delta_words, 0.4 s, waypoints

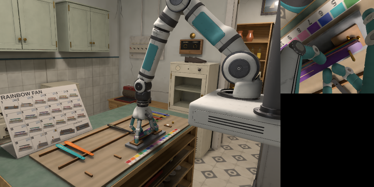R 21 419 950, 2 100 0, -82 2 57, 17, tips 0 -17 132, 94 -31 143, 9 13 132, -10 14 132, -94 -30 143. Base. Camera 480, 0 21 98, 100 -2 0

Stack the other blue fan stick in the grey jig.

R right 4 up 33 away 15 ccw 3 open 13t500494501i514496491m504505500r497505500l484494489 B500500500
